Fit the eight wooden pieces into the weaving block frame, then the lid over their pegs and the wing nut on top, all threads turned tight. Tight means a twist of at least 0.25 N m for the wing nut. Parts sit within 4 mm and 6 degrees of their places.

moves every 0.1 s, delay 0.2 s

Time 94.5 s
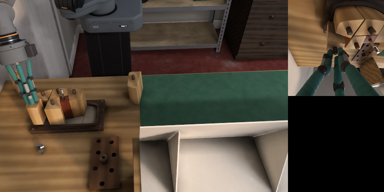C547 R404681415521588458556525579015e404594498

hold
R501500501
R503500501
R504500502499501499500
R505500503
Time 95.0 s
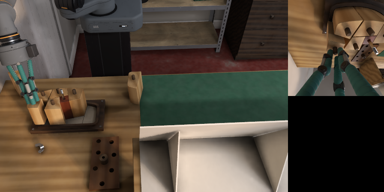C547 R404681415521588458556524579015e404594498

R505500503
R505500502500500499500
R505501502
R504502502
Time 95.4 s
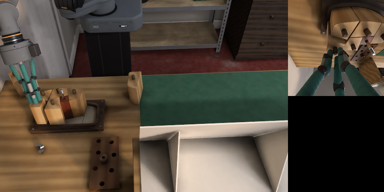C547 R406682416521588457557524578015e405593500

R502503501
R501505501
R500506501
R500506501
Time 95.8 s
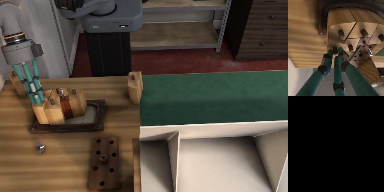C547 R408682417522588457557524578015e405593500

R500505500
R500504500
R500503500
hold
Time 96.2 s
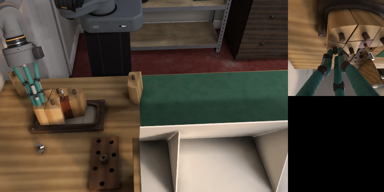C547 R408685417522588457557524578015e405594499

R500502500500500500500
hold
hold
R500500500
hold
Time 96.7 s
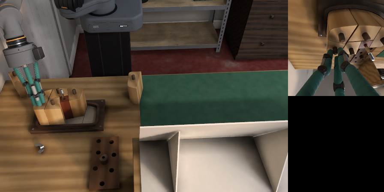C547 R408685417522587457557524578015e405594499

hold
hold
R500500500500500500511
hold
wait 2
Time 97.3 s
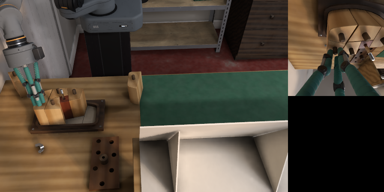C547 R408685417522588457557524578016e405594499

hold
hold
R500498500
R499493502
R496487506500501500500
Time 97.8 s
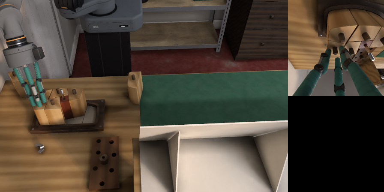C547 R408685417522588457557524578027e405594499

R490483514500503500500
R482484525500505500500
R473489536501508500500
R468494542501510499500
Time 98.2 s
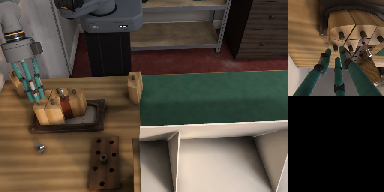C547 R406681419521588456559525577027e405591503

R465496545501510499500
R465497546502510500500
R465497547502511500500
R466497546502511500500
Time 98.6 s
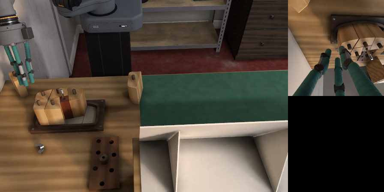C547 R392677436515587454569524568027e402586518

R466496544502510500500
R470498539502509500503
R478502528501507500500
R487506516501504500500
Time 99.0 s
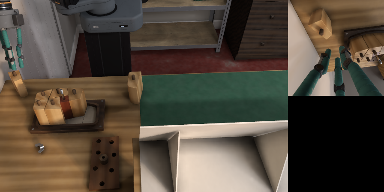C547 R377675455508588453579523557027e400583533

R494511505
R498512498
R500508497
hold
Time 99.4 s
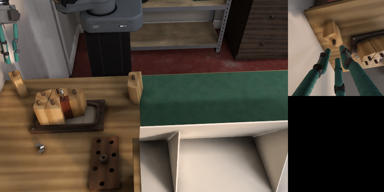C547 R370677463505588454583523551030e398583537

hold
hold
R499506498
R499512495
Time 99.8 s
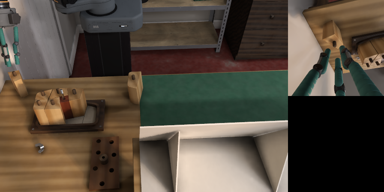C547 R370679462505589454583523552030e398583536

R500517493
R500518493
R500516494
R500511496500501500470
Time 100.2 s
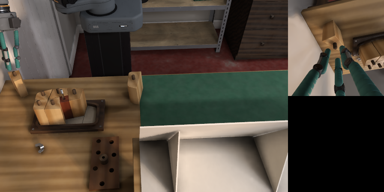C547 R370684460505589454583522552030e395584533

R500506498
hold
R500501500
hold
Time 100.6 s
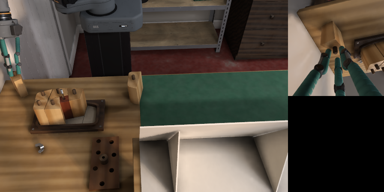C547 R370689458505589454583522551023e393586529

hold
R500494500
R500486500
R500477500
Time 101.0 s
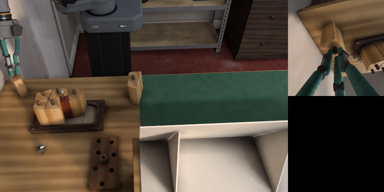C547 R370689458504589454583522551016e393586529

R501470499
R504466497500503500500
R508465493500507500500
R516463487499514500500
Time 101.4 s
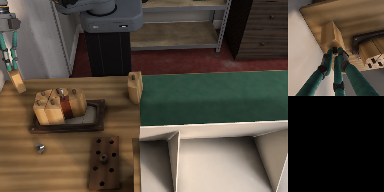C547 R370680458505589454583522551016e397584532

R523460483499520500500
R527459480500522500500
R529461478500523500500
R530466476500524500500
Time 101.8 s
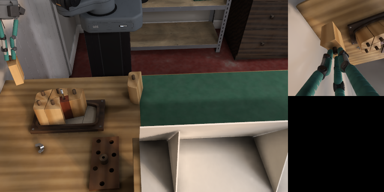C547 R377665454496588454591522534015e409582536

R533471475500524500500
R536477474500524500500
R538483473499524500500
R540490471499524500500
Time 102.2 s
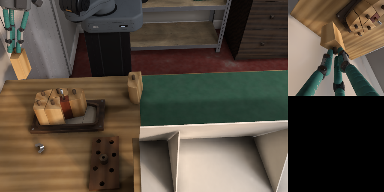C547 R390650445480589459598522501015e425581531

R543496469499524500500
R544499469499524501500
R544500469499524501500
R543501470499523500500
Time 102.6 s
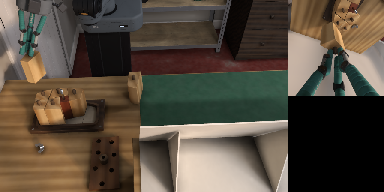C547 R407645434467589468592522467015e438582515

R541503471499523500500
R536508474499523500500
R532516478499523501500
R523526485499523501500
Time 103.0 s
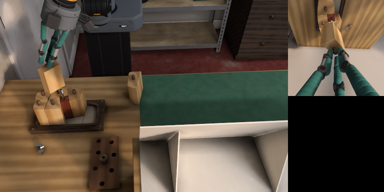C547 R426645422458589482574523436015e452589493

R515535490499523500500
R507543495499523500500
R502549499500523500500
R501549501500521500500
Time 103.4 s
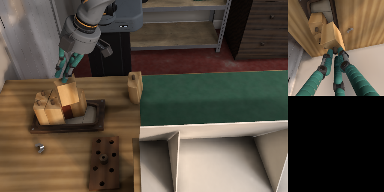C547 R437656416453588498547522414015e461605473

R499544502500517499500
R497531502499510499500
R496518502
R498506502
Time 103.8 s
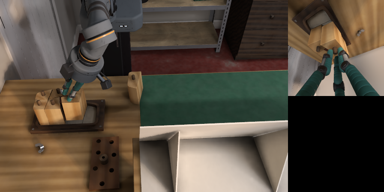C547 R437676416455588513518523404015e462618464

R500500501
hold
hold
R500500501
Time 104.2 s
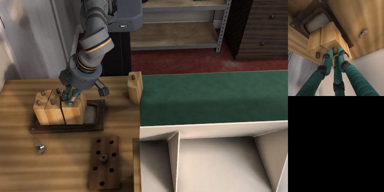C547 R436681416456589513515522404015e461617465

R499500502
R497500502
R496500503500500499500
R496500504500499498500
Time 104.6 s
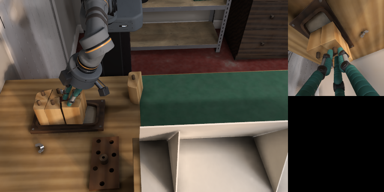C547 R436681417455589513515522404015e461616465

R496499504
R496500503500499499500
R497501502
R498503502
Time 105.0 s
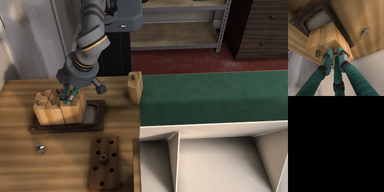C547 R434681418457589513517522404015e460613467

R499504501
R499505500500500500500
R500505500
R500505500
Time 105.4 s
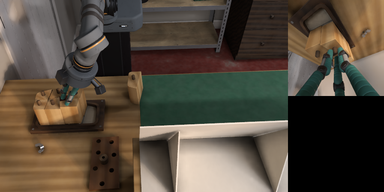C547 R433683418457590513517522404015e459612467

R500505500
R500504500
hold
R500502500
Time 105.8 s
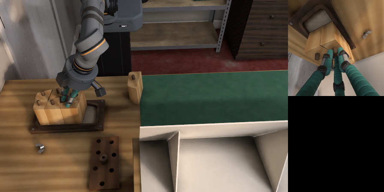C547 R433685418457590513517522404015e459613467

hold
R500500500
hold
hold
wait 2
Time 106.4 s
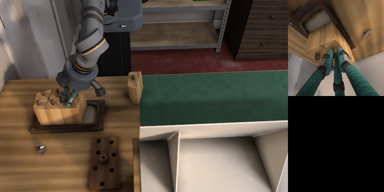C547 R433685418457590513517522404015e459613467

hold
R500501500500500500511
hold
R500500500
hold
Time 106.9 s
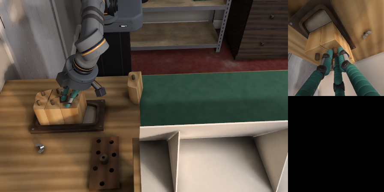C547 R433685418457590513517522404020e459613467

R500497500
R501492500
R505487501501498499500
R510484503503494497500
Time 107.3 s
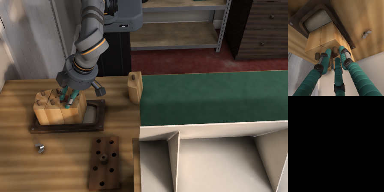C547 R433684418457590513517522404027e459613467

R514485507504488495500
R519490510506482494500
R524495514508478492500
R526498515508476491500
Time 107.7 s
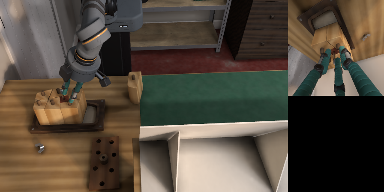C547 R438678420461591511531524408027e460610470

R526498515507475491500
R526498515507475491500
R526498515507475492500
R526499515506475492500
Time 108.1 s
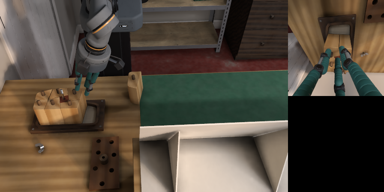C547 R449677427468594509564528429027e462601477

R526499515505474492500
R526498515505474492500
R526498515504474492500
R526498515504474492500
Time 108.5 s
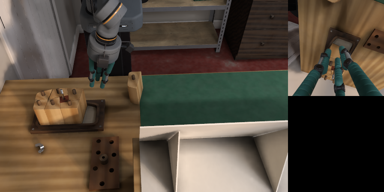C547 R460677434476597506589524462027e464595485

R526498516503474492500
R526498515502474493500
R526498515502474493500
R526498515502474493500
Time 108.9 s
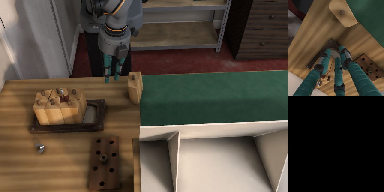C547 R471676441485599503599515501027e465591493

R525498515501473493503
R525498515500473494500
R523500516500476494500
R519505516500481495500
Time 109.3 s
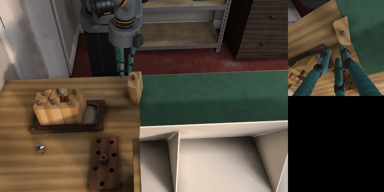C547 R481675448494600500591505540030e465587500

R512509514500487497500
R506511512
R502509508500499499500
R500505504
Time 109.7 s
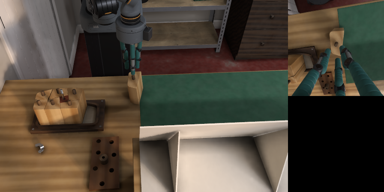C547 R488678455499600499579501562030e465585505

hold
hold
R499506500
R498513500
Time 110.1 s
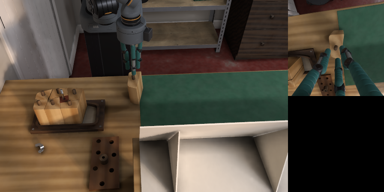C547 R488679456500600499579500562030e464585506

R498518500
R498519500
R499517500
R500513500500500500470
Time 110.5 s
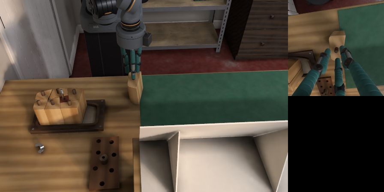C547 R488685456500600499579500562030e465585505

R500507500
R500503500
hold
hold
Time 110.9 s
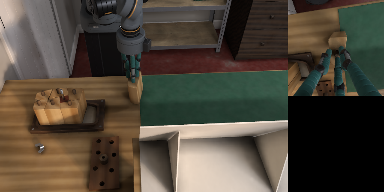C547 R488690456500600499579500562020e466586502

hold
hold
hold
R499495500500501500500
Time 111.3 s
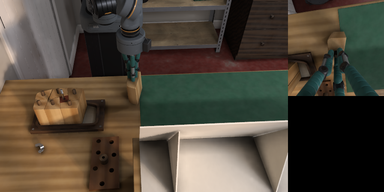C547 R488690456500600499579500562012e466586502

R499489499500503500500
R497486497500509500500
R494486495500516500500
R491488493500522500500
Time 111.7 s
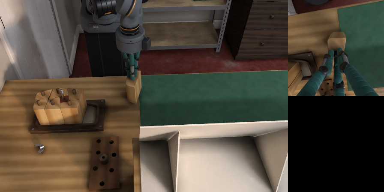C547 R487687456500600500581500559012e465586503

R490491491500526499500
R489494491500528499500
R489495491500528500500
R489495491500528500500
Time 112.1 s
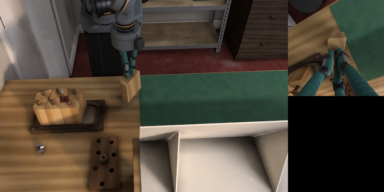C547 R484683452501600500596499528012e464586503

R490495490500528499500
R489496491501527499500
R488496491501527500500
R489497490500528500500
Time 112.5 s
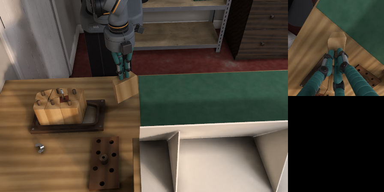C547 R479681448502600500599498486012e463586501

R489498491500528500500
R489498491500528500500
R488499490501528500500
R488499490501528499500
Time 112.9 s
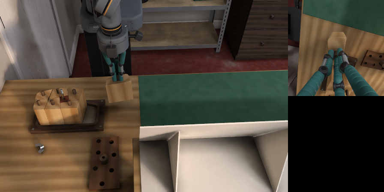C547 R474680444502600501585499447012e462587498

R488499490500528499500
R488499491500528500500
R489499491501528500500
R489499490501528500500
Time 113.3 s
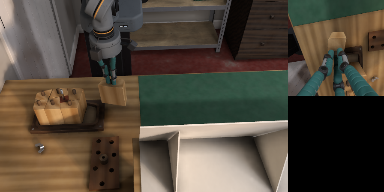C547 R469680440504600501555499416012e460589495

R489499490501528500500
R488499490501528500500
R489498490501527500500
R488498490500527500500
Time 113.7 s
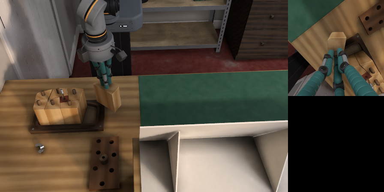C547 R465680435504600502515501401012e459591491

R488498491500528500500
R488498491501528500500
R489498490502528500500
R489498490501528500500
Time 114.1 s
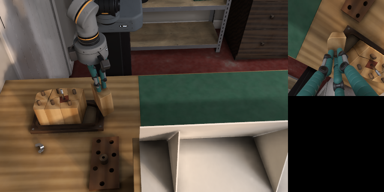C547 R460680431505600501474502404012e457593488

R488499491501527500500
R486501494501523500500
R484505495501517500500
R485507498500509500500
